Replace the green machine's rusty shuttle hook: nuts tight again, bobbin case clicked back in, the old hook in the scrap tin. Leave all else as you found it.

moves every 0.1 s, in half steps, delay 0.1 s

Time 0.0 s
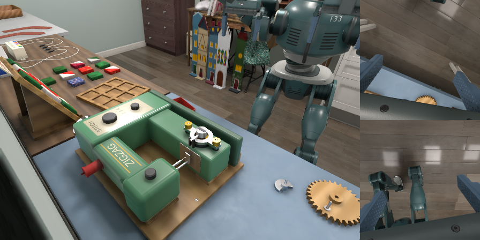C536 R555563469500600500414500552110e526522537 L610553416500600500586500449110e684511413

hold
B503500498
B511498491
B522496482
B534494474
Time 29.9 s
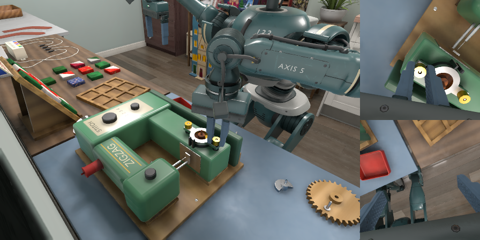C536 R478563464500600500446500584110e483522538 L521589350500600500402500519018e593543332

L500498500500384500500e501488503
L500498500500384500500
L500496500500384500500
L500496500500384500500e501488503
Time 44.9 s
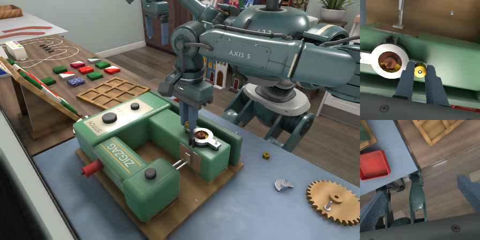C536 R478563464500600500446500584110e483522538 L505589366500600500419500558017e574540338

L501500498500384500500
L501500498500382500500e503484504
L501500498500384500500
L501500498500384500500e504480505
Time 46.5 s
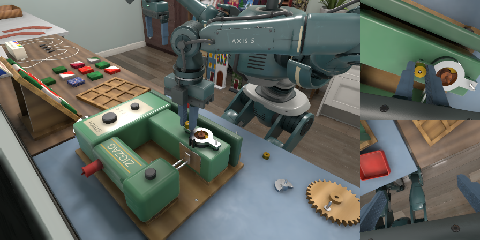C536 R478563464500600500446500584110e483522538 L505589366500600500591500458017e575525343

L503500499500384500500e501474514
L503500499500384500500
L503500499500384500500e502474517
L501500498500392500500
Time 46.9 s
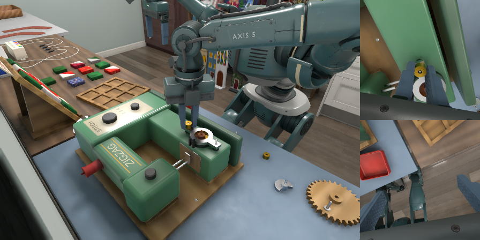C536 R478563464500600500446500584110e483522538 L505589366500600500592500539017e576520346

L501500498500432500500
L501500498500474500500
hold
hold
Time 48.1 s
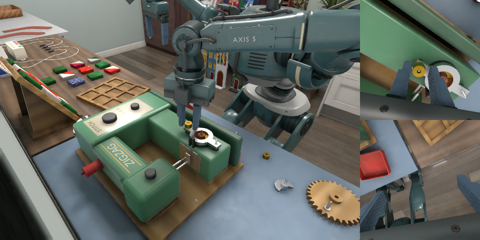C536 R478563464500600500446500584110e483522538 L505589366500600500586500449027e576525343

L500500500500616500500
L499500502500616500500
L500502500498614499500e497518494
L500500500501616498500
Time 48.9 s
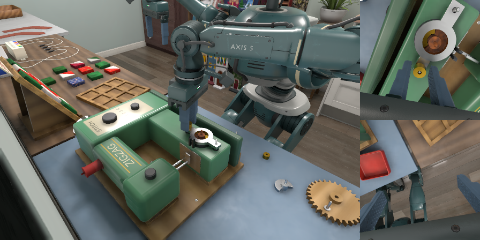C536 R478563464500600500446500584110e483522538 L505589366500600500433500426027e575535339

L500500500500614500500
L500500500500614500500
L500502500500616500500e497514496
L500500500500616500500
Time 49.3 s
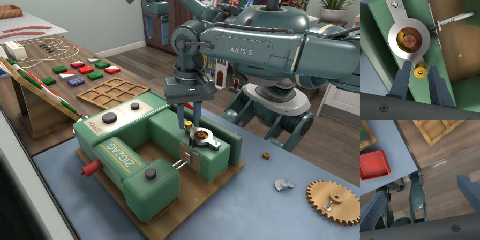C536 R478563464500600500446500584110e483522538 L505589366500600500400500499027e574538338

L499498502500616500500
L500500500500614500500e499510497
L500500500500616500500
L500500500500600500473
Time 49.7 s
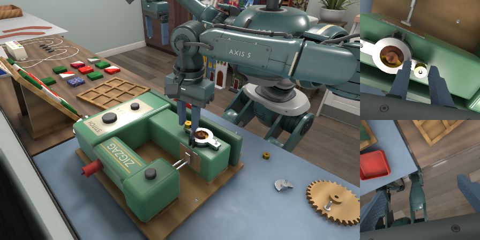C536 R478563464500600500446500584110e483522538 L505589366500600500425500566027e574540338

L500500500500524500500
L500500500500440500500e503490502
L501500498500394500500
L501500498500384500500
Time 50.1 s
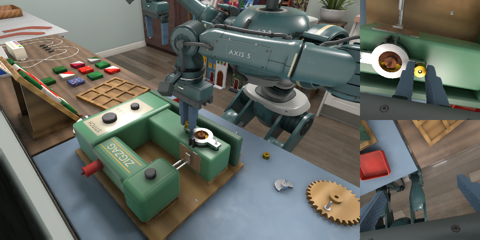C536 R478563464500600500446500584110e483522538 L505589366500600500425500566018e574540337

L501500498500382500500e503482504
L501498498500382500500
L501498498500384500500
L501498498500384500500e504484505
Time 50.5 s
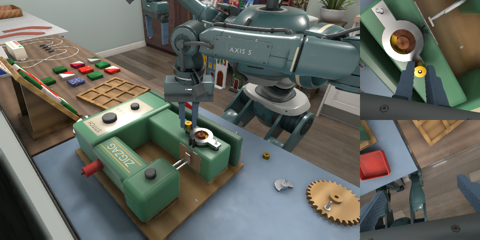C536 R478563464500600500446500584110e483522538 L505589366500600500401500489018e574537338

L501498498500384500500
L501498498500384500500e503480506
L501498498500382500500
L501496498500382500500
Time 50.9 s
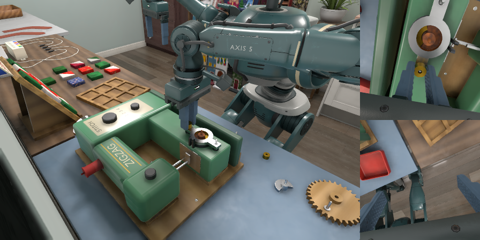C536 R478563464500600500446500584110e483522538 L505589366500600500450500414018e575533339

L501496498500384500500e504478509
L501496498500384500500
L503496499500384500500
L503496499500384500500e502478508
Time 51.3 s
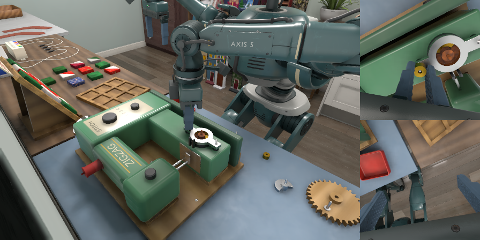C536 R478563464500600500446500584110e483522538 L505589366500600500530500405018e575530341

L503496499500384500500
L503496499500384500500e502474513
L503494499500384500500
L503494499500382500500
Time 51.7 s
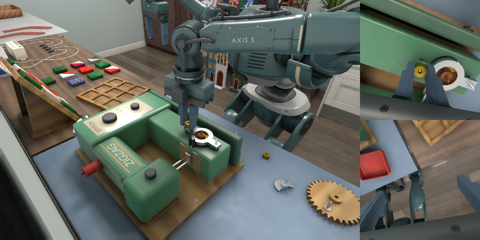C536 R478563464500600500446500584110e483522538 L505589366500600500591500458018e575525343

L503494499500384500500e503474515
L501494498500384500500
L501494498500384500500
L501494498500392500500e502472517
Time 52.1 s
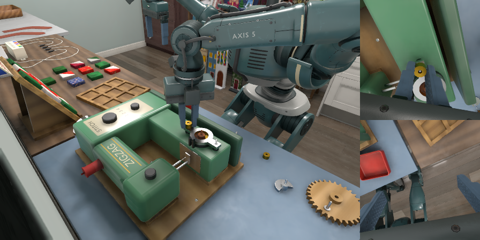C536 R478563464500600500446500584110e483522538 L505589366500600500596500529018e576522345

L501494498500430500500
L501494498500470500500
hold
hold
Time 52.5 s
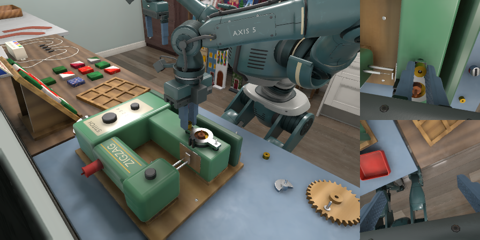C536 R478563464500600500446500584110e483522538 L505589366500600500575500566018e576518347

L501494498500548500510
L501494498500594500500
L501494498500614500500e502522485
L500500500498614499500
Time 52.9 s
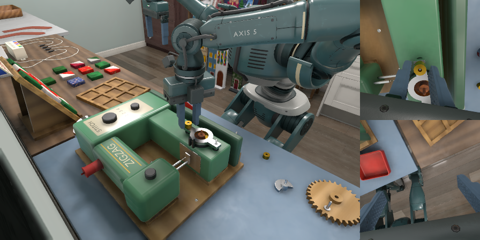C536 R478563464500600500446500584110e483522538 L505588366500600500598500519028e576522345

L499502502500616500500
L500502500501616498500e498522487
L500502500500616500500
L499500502500616500500e498518492
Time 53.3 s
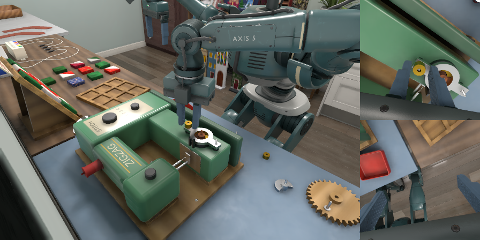C536 R478563464500600500446500584110e483522538 L505588366500600500580500440028e575526342

L500502500500616500500
L501502498500616500500e498518492
L500500500500616500500
L499500502498614499500
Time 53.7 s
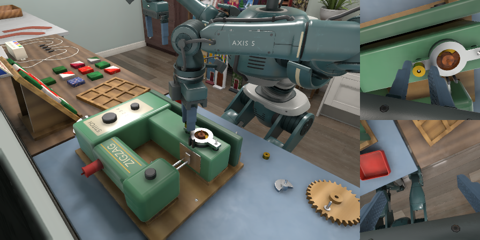C536 R478563464500600500446500584110e483522538 L505588366500600500509500400028e575531340

L500502500498614499500e496516495
L500502500500616500500
L500500500500616500500
L500500500500616500500e498514495
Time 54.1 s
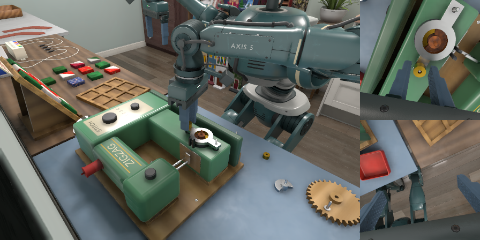C536 R478563464500600500446500584110e483522538 L505588366500600500433500426028e575535339

L500500500500616500500
L500500500500614500500
L500502500498614499500e497512498
L500502500498616499500
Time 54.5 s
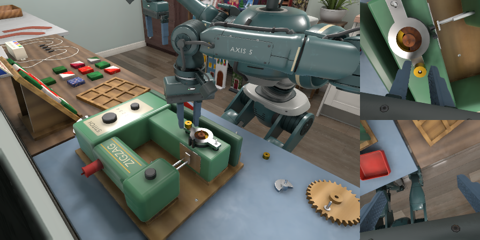C536 R478563464500600500446500584110e483522538 L505589366500600500400500499028e574538338

L499500502500616500500
L500500500500616500500e497512496
L500500500500616500500
L500502500500602500472
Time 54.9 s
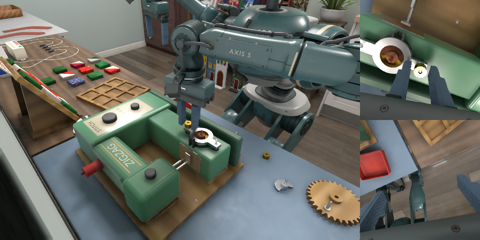C536 R478563464500600500446500584110e483522538 L505589366500600500432500574028e574540337

L500502500500524500500e500500500
L500500500500438500500
L501498498500394500500
L501496498500384500500e503484504
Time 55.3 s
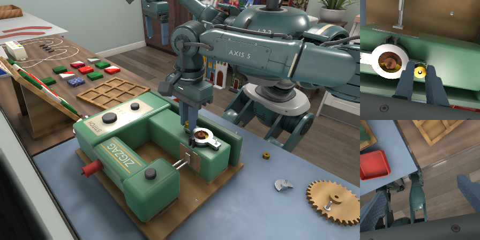C536 R478563464500600500446500584110e483522538 L505589366500600500419500558018e574540337

L501496498500384500500
L501496498500384500500e504482505
L501496498500384500500
L501496498500384500500e502484505
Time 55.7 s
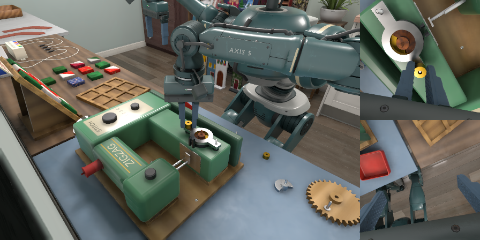C536 R478563464500600500446500584110e483522538 L505589366500600500402500479018e574537338

L501496498500384500500
L501496498500384500500e503478506
L501494498500382500500
L500496500500384500500
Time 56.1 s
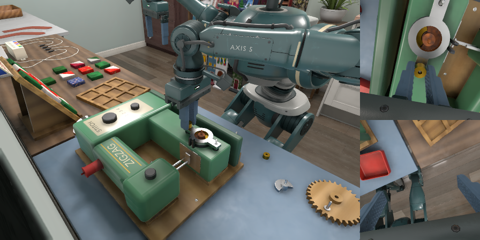C536 R478563464500600500446500584110e483522538 L505588366500600500450500413018e575533339

L500500500500384500500e502482508
L500500500500384500500
L500498500500384500500
L500498500500386500500e502480508
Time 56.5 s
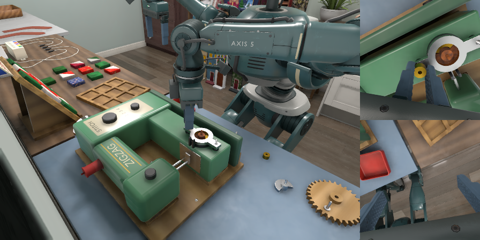C536 R478563464500600500446500584110e483522538 L505588366500600500521500402018e575531340

L500500500500384500500
L501498498499384502500e502474513
L501500498500384500500
L501498498500384500500
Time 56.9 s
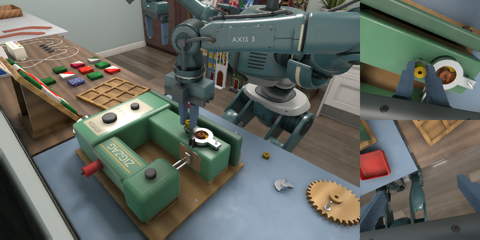C536 R478563464500600500446500584110e483522538 L505588366500600500591500459018e576525343

L501498498500386500500e501476514
L501498498498384499500
L501498498498384499500
L501500498500392500500e500474516
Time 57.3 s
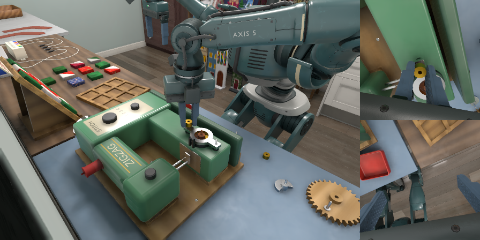C536 R478563464500600500446500584110e483522538 L505588366500600500595500530018e576522345

L501500498499432502500
L501500498497472501500
hold
hold
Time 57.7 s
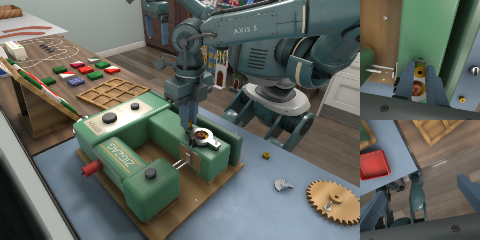C536 R478563464500600500446500584110e483522538 L505588366500600500575500566018e576518347

L501486498501502498500
L505470498501504498500
L528458504500508500500
L552460513500514500500
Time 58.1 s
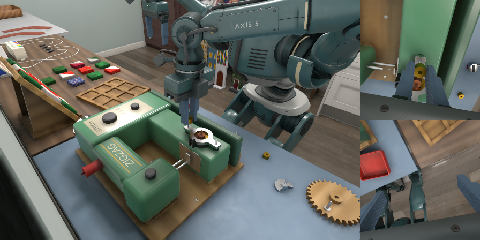C536 R478563464500600500446500584110e483522538 L507583366500600500577500564018e578517347

L579472519500516500500
L597488519500516500500
L607496521500518500500e593504481
L609500522501518498500
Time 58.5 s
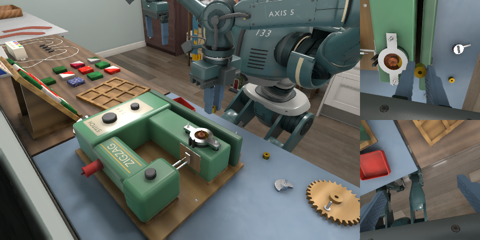C536 R478563464500600500446500584110e483522538 L526579370499600500584501554018e595516344

L606514523501518498500
L598532520501520498500
L582558518501520498500e553560470
L561582513501522498500
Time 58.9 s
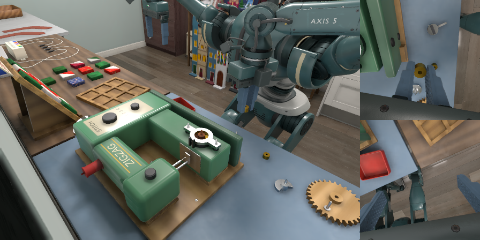C536 R478563464500600500446500584110e483522538 L546585375499600500591501542018e611525339

L541600509501522498500
L527604506500520500500e499558477
L516600504500516500500e488558477
L508590502500514500500e484556480
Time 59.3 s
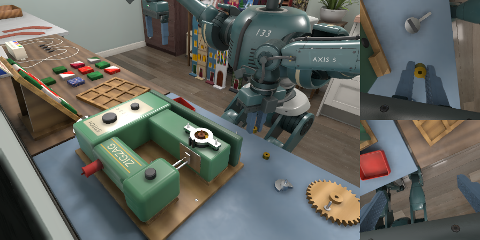C536 R478563464500600500446500584110e483522538 L552607376500600500596500529018e612537333

L502566501500510500500e485544485
L499544502500506500500e490532490
L500526500e494522494
L500520500500502500500e496520495
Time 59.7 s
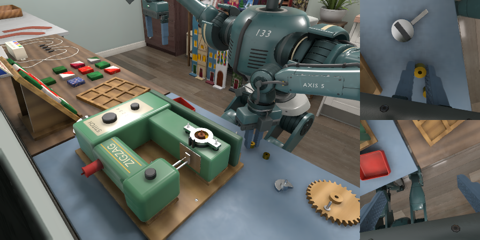C536 R478563464500600500446500584110e483522538 L552617377500600500597500524018e609545331

L500512500e499510497
hold
hold
hold
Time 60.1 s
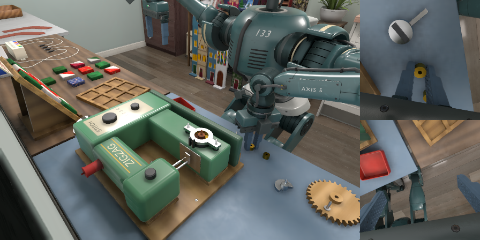C536 R478563464500600500446500584110e483522538 L552619377500600500597500523018e609546331

L500504500500500500512
hold
hold
hold
L498498499
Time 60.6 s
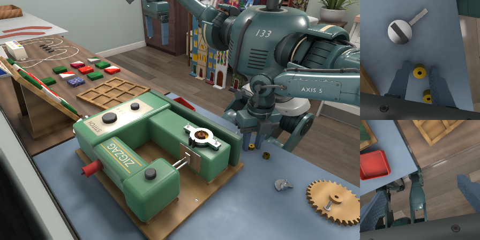C536 R478563464500600500446500584110e483522538 L553619377500600500597500523029e609546331

L498480499
L498460499500508500540
L500438500500542500540
L497424498500578500540
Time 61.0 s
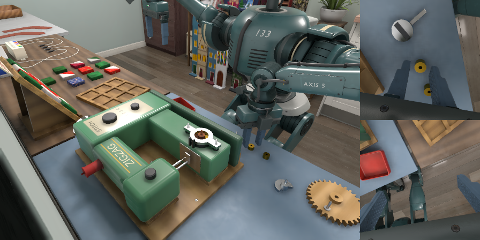C536 R478563464500600500446500584110e483522538 L552611377500600500599500511039e611544332

L495418497500600500500
L491418495500608500500e504472509
L485422494500610500500
L480426491498610499500
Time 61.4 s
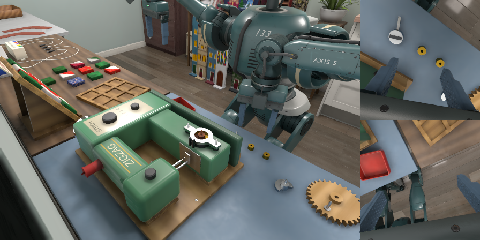C536 R478563464500600500446500584110e483522538 L551596376499600500586501449070e612541333

L475436488499610497500
L468444484501610498500e475482504
L458454481501612498500e469484503
L448464478500612500500e461490501
